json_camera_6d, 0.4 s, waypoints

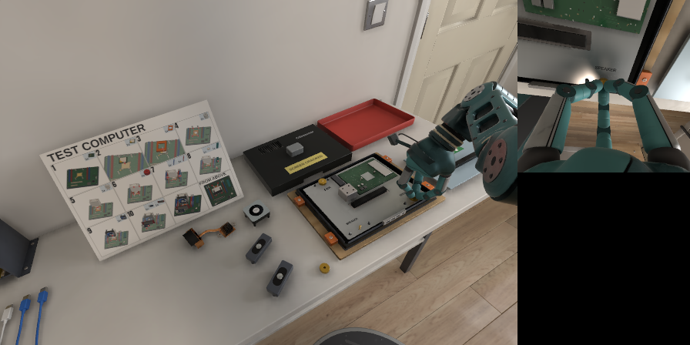R 399 50 629, 14 73 67, 99 -17 -3, 3, tips 0 -11 152, 8 5 151, -8 5 151. Base. Camera 559, -13 -73 -67
{"arm": {"position": [0.399, 0.050, 0.629], "rotation": [-0.090, -0.665, 0.741, 0.986, -0.166, -0.030], "gripper": 0.003, "thumb": [0.000, -0.011, 0.152], "index": [0.008, 0.005, 0.151], "middle": [-0.008, 0.005, 0.151]}, "base": [0.000, 0.000, 0.000]}

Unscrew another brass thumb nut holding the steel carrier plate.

{"arm": {"position": [0.397, 0.046, 0.625], "rotation": [-0.124, -0.656, 0.744, 0.983, -0.183, 0.002], "gripper": 0.009, "thumb": [0.000, -0.011, 0.153], "index": [0.011, 0.006, 0.154], "middle": [-0.011, 0.007, 0.154]}, "base": [0.000, 0.000, 0.000]}
